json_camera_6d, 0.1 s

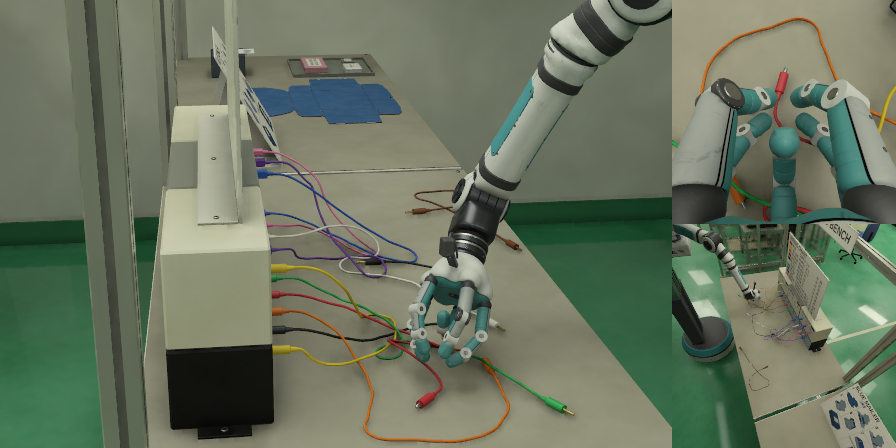R 142 180 1425, -30 86 -42, -32 32 89, 28, tips 0 -24 146, 23 -8 146, 12 16 147, 13 -17 93, -19 -7 147. Base. Camera 716, 0 -94 -35
{"arm": {"position": [0.142, 0.180, 1.425], "rotation": [-0.897, -0.403, -0.181, -0.324, 0.323, 0.889], "gripper": 0.028, "thumb": [0.000, -0.024, 0.146], "index": [0.023, -0.008, 0.146], "middle": [0.012, 0.016, 0.147], "ring": [0.013, -0.017, 0.093], "little": [-0.019, -0.007, 0.147]}, "base": [0.000, 0.000, 0.000]}

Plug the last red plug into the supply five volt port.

{"arm": {"position": [0.140, 0.194, 1.411], "rotation": [-0.893, -0.442, -0.090, -0.244, 0.305, 0.921], "gripper": 0.028, "thumb": [0.000, -0.024, 0.146], "index": [0.023, -0.008, 0.146], "middle": [0.012, 0.016, 0.147], "ring": [0.013, -0.017, 0.094], "little": [-0.020, -0.007, 0.147]}, "base": [0.000, 0.000, 0.000]}
